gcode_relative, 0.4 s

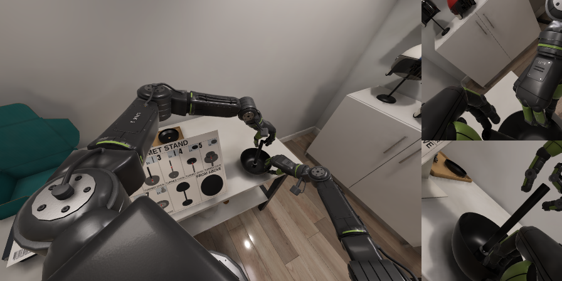R 571 69 50, 10 35 -93, 25 90 36, 0, tips 14 38 124, 23 50 124, 7 52 126, -10 43 56, -22 41 51. L 586 139 177, 0 0 -100, -80 59 0, 29, tips 15 -24 124, 24 -69 125, 6 -68 125, -10 -41 66, -21 -40 59. Base. Head 37 46. Camera 89 50 675, 55 41 -73, 60 -80 0

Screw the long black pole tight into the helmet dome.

T1 G91 G1 X0.0 Y0.0 Z0.0 A0.0 B0.0 C0.0 S0.5
T2 G91 G1 X-2.1 Y-0.2 Z-1.1 A-0.3 B0.4 C10.5 S10.6
T2 M100 (thumb) 0.0 -3.4 0.1
T2 M100 (index) 0.1 4.5 0.2
T2 M100 (middle) 0.0 4.1 0.0
